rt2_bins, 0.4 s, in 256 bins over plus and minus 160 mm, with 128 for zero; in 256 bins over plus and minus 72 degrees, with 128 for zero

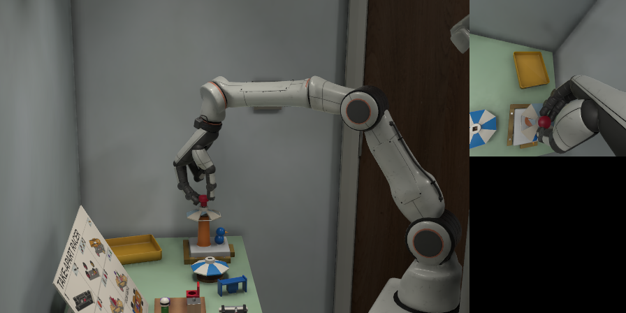R 701 -2 936, -35 2 -94, 93 -5 -35, 23, tips 22 44 176, 34 88 178, 9 88 177, -15 61 79, -31 60 72. Camera -198 1708 1581, 41 -87 -26, -90 -43 1

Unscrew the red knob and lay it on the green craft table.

0 128 129 128 128 127 187 241 128 128 128 128 128 128 128 128 128 128 128 128 128 128 128
